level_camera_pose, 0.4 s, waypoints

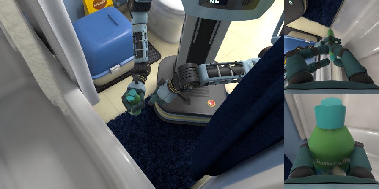R -52 860 420, -22 0 -98, -98 1 22, 2, tips 19 -10 126, 19 8 125, -19 9 126, -19 -11 126. L 51 774 423, -42 90 12, -46 -9 -88, 0, tips 1 0 132, 19 -13 105, -19 -12 106, -19 12 106. Camera 1007, 0 87 50, 100 0 0
R487715355478500402402501522002t500500500i500500500m500500500r500500500 L513693356458590512454491412000t500500500i500500500m500500500r500500500

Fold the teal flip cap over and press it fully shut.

R507717361501500400400501499000t500510496i500483492m500482492r500521490 L506695355458590512451489414000
